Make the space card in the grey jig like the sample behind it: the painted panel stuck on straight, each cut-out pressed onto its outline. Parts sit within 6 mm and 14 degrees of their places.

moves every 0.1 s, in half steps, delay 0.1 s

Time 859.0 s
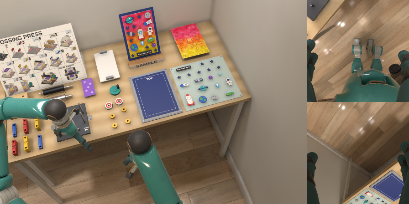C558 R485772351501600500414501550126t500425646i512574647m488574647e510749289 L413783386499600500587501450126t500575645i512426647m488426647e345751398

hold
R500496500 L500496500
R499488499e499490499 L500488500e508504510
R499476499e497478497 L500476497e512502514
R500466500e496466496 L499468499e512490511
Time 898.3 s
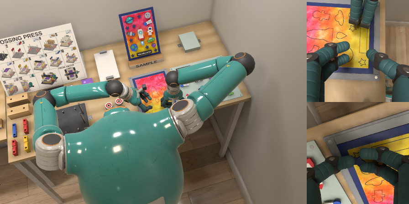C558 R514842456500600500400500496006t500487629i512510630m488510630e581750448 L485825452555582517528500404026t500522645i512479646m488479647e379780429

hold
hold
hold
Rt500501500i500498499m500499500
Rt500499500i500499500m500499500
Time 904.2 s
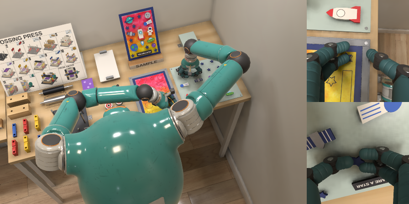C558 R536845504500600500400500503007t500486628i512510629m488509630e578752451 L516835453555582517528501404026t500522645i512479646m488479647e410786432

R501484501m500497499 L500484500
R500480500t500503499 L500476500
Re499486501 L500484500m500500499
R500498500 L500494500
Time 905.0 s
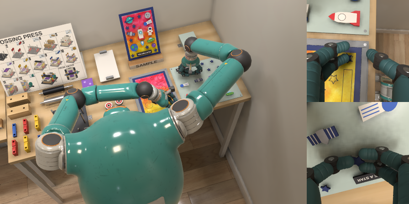C558 R537841504500600500400500503006t500486629i512509629m488508630e578749451 L516831453555582516528500404026t500522645i512479646m488478647e409784434

R490462488500494500500i500497500 L453494495
R470456470500488500500 L425490494
R454464450500486500500 L409488490
R445478436500484500500 L399486489
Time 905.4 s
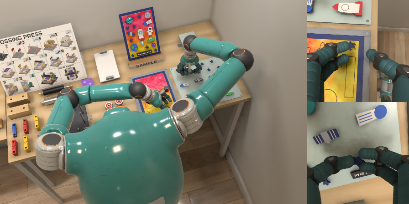C558 R534835501500600500400500498006t500486629i512509630m488508630e580746449 L506829452555582517528501404026t500522645i512479646m488479646e400783433

R441494431499484499500t500502499i500498499m500498499 L399486489497502500500
R440500429497484500500 L398486491
R437502429499486501500 L402486492
R437504429500486500500m500498500 L423490492
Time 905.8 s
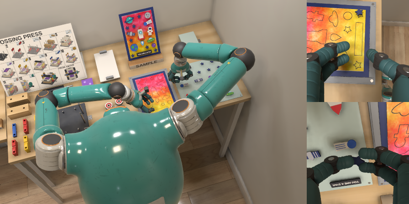C558 R522832486500600500401500486006t500486629i512509631m488508630e580744449 L484826450555582516528500404026t500522645i512479646m488479646e378780429

R438508428500484500500e478508521 L449494494
R440514429499484501500 L473498497
R442518433499486501500
R454516447499488499500 L500500500
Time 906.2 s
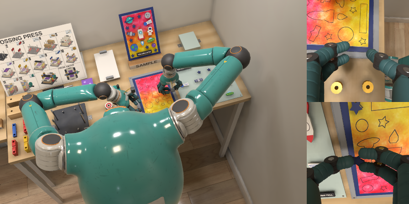C558 R508833471500600501403500475006t500486629i512509631m488509631e576746453 L472824449555582515527500404026t500522645i512479646m488479646e366778424

R469510463499492499500
R484506482499496501500
R495504493
hold
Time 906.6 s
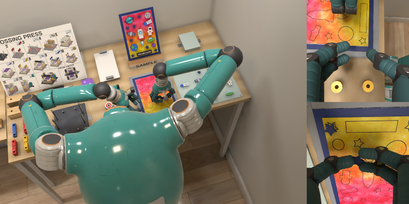C558 R501836463500600500405500469006t500486629i512509631m488508631e571750456 L472824449555582515527499404026t500522645i512479646m488479646e366778424

R500500500500500500500
hold
R501508496
R502516491
R501520490
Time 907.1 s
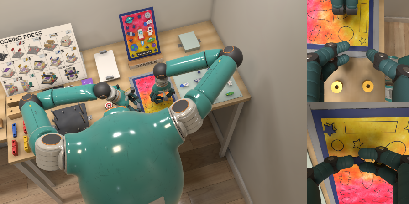C558 R501836462500600500405500469006t500486629i512509631m488508631e571751456 L472824449555582515527499404026t500522645i512479646m488479646e367778424

R501518490
R502518491
R502518491
R503514494
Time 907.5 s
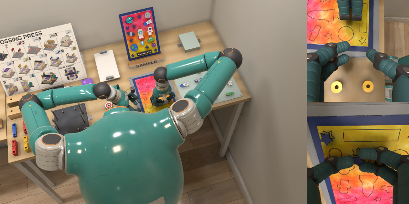C558 R501840460500600500405500469006t500486629i512509631m488508631e571753456 L472824449555582515527499404026t500522645i512479646m488479646e367778424

R501510499
hold
hold
hold
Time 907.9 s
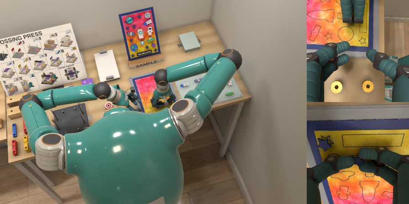C558 R502843459500600500405500469006t500486629i512509631m488508631e571755456 L472824449555582515527499404026t500522645i512479646m488479646e367778424

Rt500501500i500499499m500499499
Rt500499500i500499500m500499500
Rt500498500i500502500m500502500
Rt500497499i500503500m500503500
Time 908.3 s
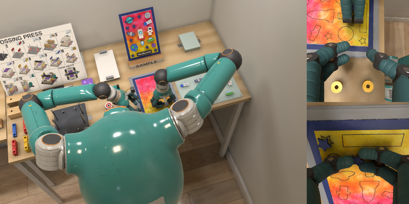C558 R502842459500600500405500469008t500485630i512509631m488509631e571755456 L472824449555582515527499404026t500522645i512479646m488479646e367778424

Rt500496500i500505500m500505500
Rt500493500i500509500m500510500
Ri500510500m500511500
Rt500497500m500508500
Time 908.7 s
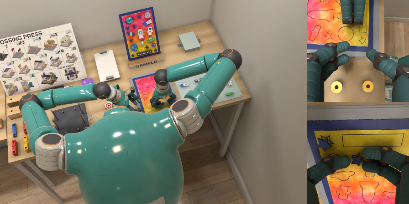C558 R502842459500600500405500469019t500479629i512516631m488515631e571755456 L472824449555582515527499404026t500522645i512479646m488479646e367778424

hold
hold
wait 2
R500494500
R500484500
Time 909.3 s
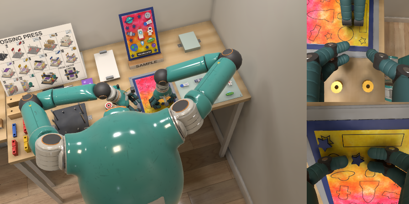C558 R502842459500600500405500469027t500478629i512522631m488521631e571755456 L472824449555582515527499404026t500522645i512479646m488479646e367778424

R506470503500498500500
R516458506500494500500
R538458515500488500500
R566470528500484500500
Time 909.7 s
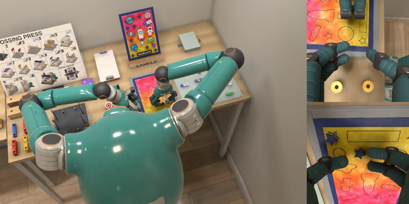C558 R503837460500600500406500467027t500478629i512522631m488521631e573750455 L472824449555582515527499404026t500522645i512479646m488479646e367778424

R590482538500482500500
R595492541500482500500
R598498541501480499500
R597500539500480497500
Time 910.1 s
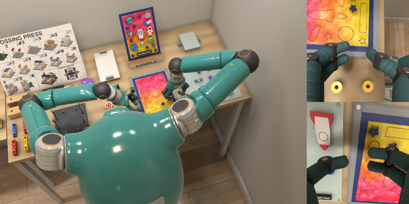C558 R520832467499600500410500456027t500478629i512522631m488521631e584742443 L472824449555582515527499404026t500522645i512479646m488479646e367778424

R597500539499480499500 L509504505
R597500539500480500500 L526510513
R598502541501480499500 L549516520
R595506541501480499500 L568522529
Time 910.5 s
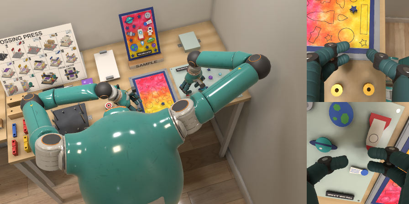C558 R541832476500600500418500443027t500478629i512522631m488521631e591737433 L474825450555582515528499404026t500522645i512479646m488479646e369779425

R595510541500482500500 L577526535
R598512541500482500500 L581526536
R582512534501482499500 L569522531
R561510525501486499500e499498504 L551518522
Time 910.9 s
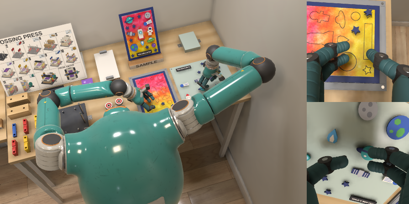C558 R562834485499600500426499433027t500478629i512522631m488521631e593736429 L490831457555582515527499404026t500522645i512479646m488479646e385782431

R538506515501492499500 L529510513
L512504505
R503502500
L500500500
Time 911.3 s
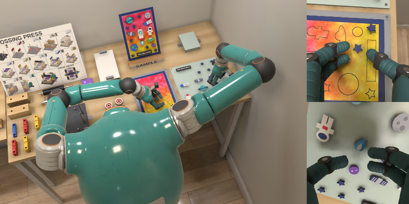C558 R571835488500600500431500428027t500478629i512522631m488521631e593735429 L498833460555582515527499404026t500522645i512479646m488479646e393783432

hold
R501510496 L510498495
R504524490 L528494485
R505534488 L533498479
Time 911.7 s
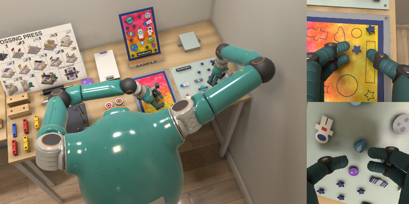C558 R571837488500600500431501428027t500478629i512522631m488521631e593736429 L499833459555582515528499404026t500522645i512479646m488479646e394783432

R505534491500502500500 L525508485
R505528494 L512516492
R503520497 L504516498
R500514500 L500512500
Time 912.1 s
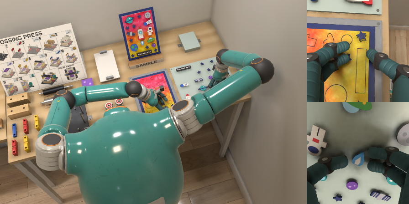C558 R572844486500600500430500428027t500478629i512522631m488521631e593738430 L504834456555582515528499404026t500522645i512479646m488479646e398784432

R500510500 L499514499500500500500
L499514499
R501506501
Lm500499502
Rm500501501
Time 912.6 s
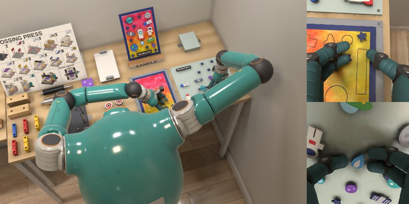C558 R572845486500600500430500428026t500478629i512521630m488521630e593739431 L504835456556581516527501404026t500522645i512479646m488479645e398785432

hold
Rt500500501i500501502m500502502
R501506501 Lm500499503
R501508501
hold
Rt500499501
Ri500501502m500502502 Lm500498502
Rm500503502
Rt500505500i500496501m500496501 Lm500497502
hold
Ri500496501
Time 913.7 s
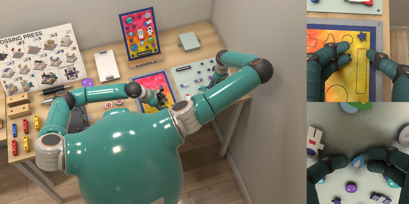C558 R572845486500600500430500428024t500480629i512520630m488520630e593739431 L504834456556581517527501404026t500522645i512479646m488480647e398785432

Ri500496501m500496501
Rt500497501i500496501m500496501
Ri500496501m500496501
Ri500496501m500496501 Lm500496502
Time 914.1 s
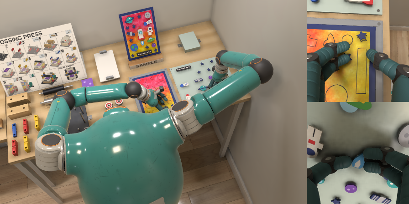C558 R571845486500600500430500428016t500482629i512515630m488515630e593739431 L504834456556581517527501404026t500522645i512479646m488480647e398785432

Ri500496501m500496501
Ri500496501m500496501
Ri500496501m500496501
Ri500496501m500501501
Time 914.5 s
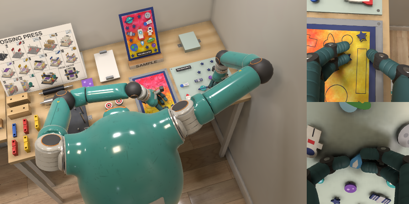C558 R571845486500600501430500428014t500480629i512511630m488511630e593739431 L504834456556581517527501404026t500522645i512479646m488479647e398785432

Ri500499501 Lm500496502
Rt500504499i500501500m500499500
Rt500506498i500500499m500497499
R503504500 L500510500
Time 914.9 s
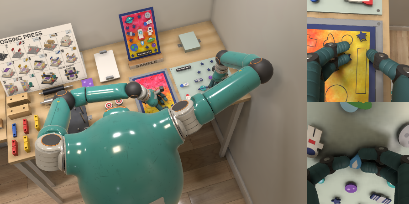C558 R572845486500600501430501428012t500481629i512509630m488511630e593739431 L504834456556581517527501404026t500522645i512479646m488479647e398785432

R503498500t500504499i500498500 L500502500
R503490500 L500492500
R501482501m500496499 L500482500
R500484500t500502500i500499500 L500480500m500500499
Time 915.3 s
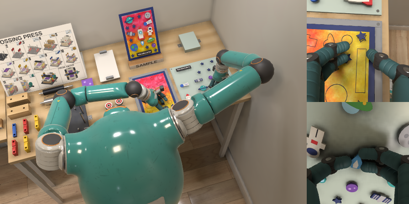C558 R572844486500600500430500428011t500482629i512509630m488511630e593739431 L504833456555582516528500404027t500522645i512479646m488476648e398784433

L500490500m500502498
R500500500 Lm500503498
Rt500503498i500499499
Lm500501500
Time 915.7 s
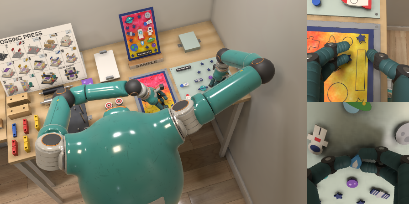C558 R572842486500600501430501428011t500482630i512509630m488510630e593737430 L504831456555582516528500404026t500522645i512479646m488478647e398783433

R496490499 L490496499
R490468496m500497499 L477484498
R470456492t500502499 L456480498
R438458485 L433484493500500500500e436498488
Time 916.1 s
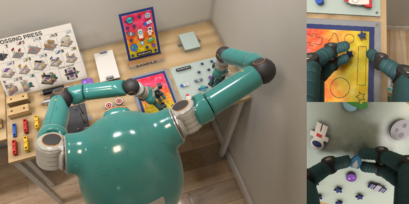C558 R570837486500600501430501428011t500482629i512509630m488510631e594736429 L501829456555582516527500404026t500522645i512479646m488479647e396782433

R417470479 L418490493
R407486478 L412492493
R403498476499500501500 L415492493
R401504478 L416494491
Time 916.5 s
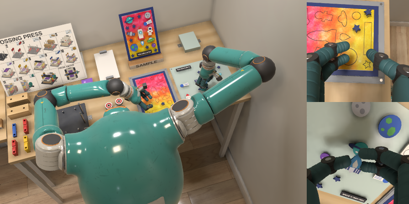C558 R552832481501600501430501428011t500482629i512509630m488510631e593735429 L483826455555582516528500404026t500522645i512479646m488479647e380781430

R401504478e477518544 L425494494
R403502476e470516548 L442496496
R401502475 L466500496
R401504475 L487500499
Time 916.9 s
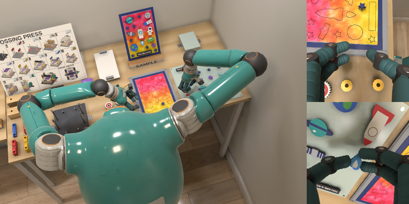C558 R531832476500600501430501428011t500482629i512509630m488510631e588738438 L468825453555582516528500404026t500522645i512479646m488479647e365778423

R403506476
R403508476i500500501
R403512476499498501500
R401514478e431532559
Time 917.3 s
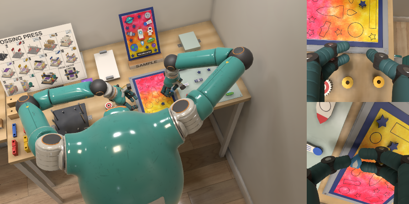C558 R510833471500600500430501428011t500482629i512509630m488510631e579745450 L468825453555582516528500404026t500522645i512479646m488479647e364777422

R414514481
R437510486
R463506490
R484502494
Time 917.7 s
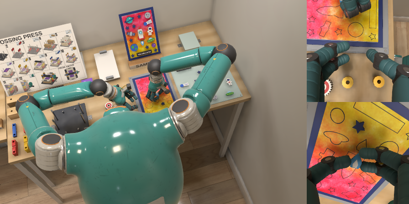C558 R494836467500600500431500428011t500482629i512510631m488510631e565751460 L468825453555582516528500404026t500522645i512479646m488479647e364777422

hold
hold
Ri500499498
R501506499500506500500
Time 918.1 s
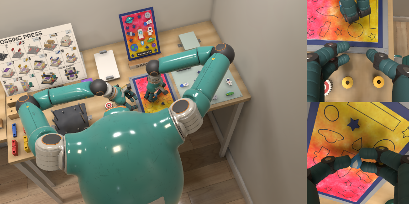C558 R493836467500600500431500428011t500482629i512510631m488510631e564751461 L468825453555582516528500404026t500522645i512479646m488479647e364777422

R503512494500512500500
R505518491500518500500
R505518491500518500500
R505518491500518500500
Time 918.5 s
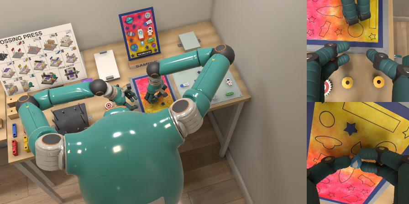C558 R494838466500600500424500435011t500482629i512509629m488510631e564753461 L468825453555582516528500404026t500522645i512479646m488479647e364777422

R505518491500520500500
R504516493500516500500
R503512497i500500501m500497498
R500508500
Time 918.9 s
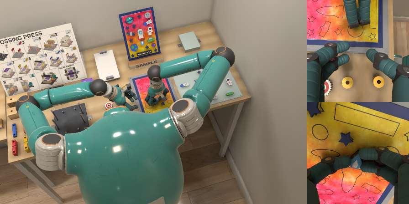C558 R495842464500600500417500444011t500482629i512509629m488510631e565756460 L468825453555582516528500404026t500522645i512479646m488479647e364777422

R500504500
hold
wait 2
Rm500498499
Rt500501500m500499500
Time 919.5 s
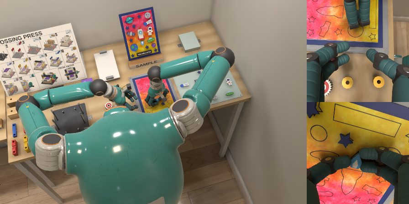C558 R495842464500600500417500444011t500482629i512510631m488510630e565756460 L468825453555582516528500404026t500522645i512479646m488479647e364777422

Rt500499500i500501500m500501500
Rt500498500i500503500m500502500
Rt500496500i500504500m500503500
Rt500495500i500505500m500504500
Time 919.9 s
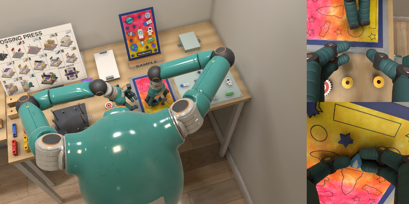C558 R495842464500600500417500444014t500481630i512511631m488512631e565756460 L468825453555582516528500404026t500522645i512479646m488479647e364777422

Rt500489501i500514500m500514500
Rt500487502i500518500m500518500
Rt500492501m500515500
Rt500495501
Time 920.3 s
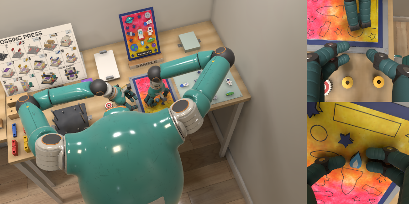C558 R495842464500600500417500444034t500472630i512522631m488522631e565756460 L468825453555582516528500404026t500522645i512479646m488479647e364777422

R500500500t500497500
R500490500
R503476500t500499499
R513462501500494500500t500501499
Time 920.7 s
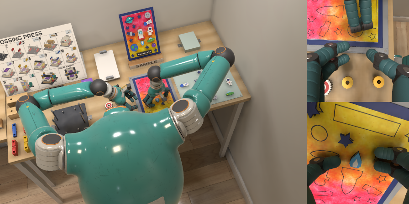C558 R495842464500600500417500444048t500466630i512531631m488531631e565756460 L468825453555582516528500404026t500522645i512479646m488479647e364777422

R528456501500488500500t500502499
R560464503500480500500
R591478504499476499500 L503502500
R608490506499474499500 L517506508
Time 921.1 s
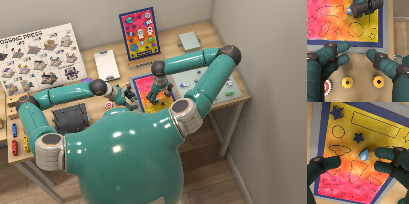C558 R501833464500600501422500437047t500467629i512531631m488531631e572749456 L468825453555582516528500404026t500522645i512479646m488479647e364777422

R611498506500474500500 L535512515
R611502506500474500500 L552520526
R611504506500472500500 L565524532
R612508507500472500500 L571526535
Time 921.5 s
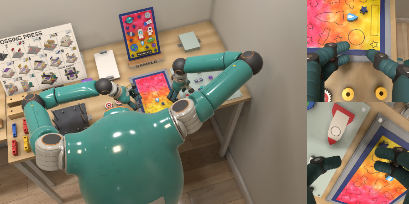C558 R525832466500600500435500424047t500468629i512531631m488531631e587740440 L475827457555582515527500404026t500522645i512479646m488479647e371779425

R607514508500474497500 L570524533
R582514505500480497500 L555520526
R557512503500484500500 L538514518
R528506501 L517506510
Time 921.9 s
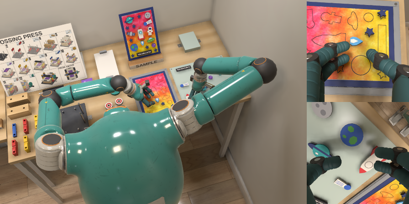C558 R546835467500600500450500413047t500468629i512531631m488531631e594734427 L489832463555582515527499404026t500522645i512479646m488479647e385782431

L506502503
hold
hold
hold
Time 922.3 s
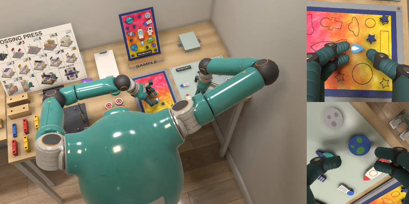C558 R550836467500600500453500412047t500468629i512531631m488531631e595733425 L491833464555582515527500404026t500522645i512479646m488479647e388783431

R503516497 L517494491
R508530494500502500500 L532492483
R510536492 L530502484
R508532494500502500500 L518512492
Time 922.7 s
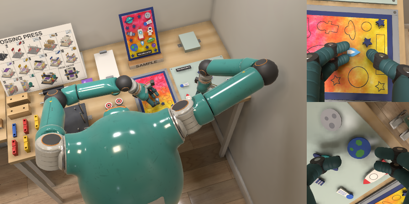C558 R551839467500600500453500412047t500468629i512531631m488531631e595734426 L494833463555582516528500404026t500522645i512479646m488479647e390783432

R504524496 L507516498
R500518500 L500514500
R500512500 L499512499
R500508500 L499514499
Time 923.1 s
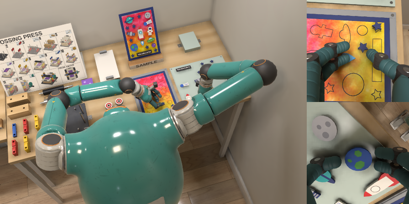C558 R551844466500600500452500412047t500468629i512531631m488531631e594737427 L497834462556582516528500404026t500522645i512479646m488480646e392784432

L499514499m500499501
L499514499
hold
Ri500501502 Lm500498502
Rt500506500i500497501m500497501
Rt500507500i500496501m500496501
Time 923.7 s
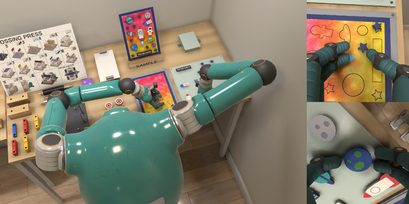C558 R551845466500600500452499412046t500468629i512530630m488530630e594737428 L497835462556581517527501404025t500522645i512479646m488480646e392784432

Ri500496501m500496501
Rt500499501i500496501m500496501 Lm500498502
Ri500496501m500496501
Ri500496501m500496501 Lm500497502
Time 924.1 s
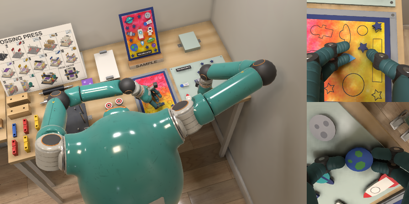C558 R551845465500600500452499412037t500473629i512526630m488526630e594737428 L497835462556581517527501404026t500522645i512479646m488480646e392784432

Ri500496501m500496501 Lm500497503
Ri500496501m500499501
Rt500502499i500500501
Rt500504499i500499500m500499500
Rt500505499 Lm500496502
R504500501t500505499i500498500m500497500 L499506499
R504494501i500497500 L499496499
